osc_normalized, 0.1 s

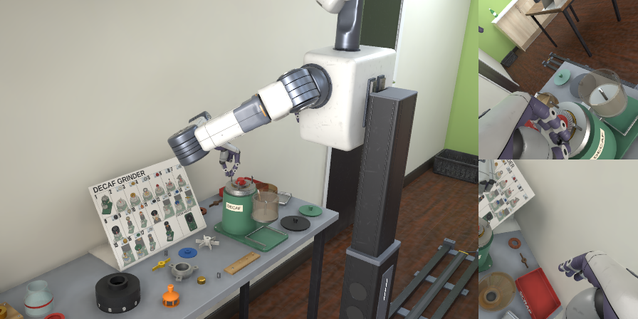R 450 -300 396, 0 0 -100, 87 50 0, 96, tips 15 -12 123, 21 106 124, 4 106 125, -13 107 122, -28 104 102. L 452 41 262, -1 0 -100, 35 94 0, 3, tips 16 -37 124, 23 -53 125, 7 -56 126, -10 -42 56, -22 -41 51. Base. Camera -642 1353 961, 58 -73 -36, -77 -63 3

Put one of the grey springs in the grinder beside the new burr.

[0.000, 0.000, 0.000, 0.000, 0.000, 0.000, -1.00, 0.000, 0.000, 0.000, 0.000, 0.000, 0.000, 0.000, 0.000, 0.000, 0.000, 0.000, 0.000, 0.000, 0.000, 0.000, 0.069, -0.094, -0.011, -0.005, 0.002, 0.107, 1.00, 0.000, 0.000, 0.000, 0.000, 0.000, 0.000, 0.000, 0.000, 0.000, 0.000, 0.000, 0.000, 0.000, 0.000, 0.000, 0.000, 0.000, 0.000]
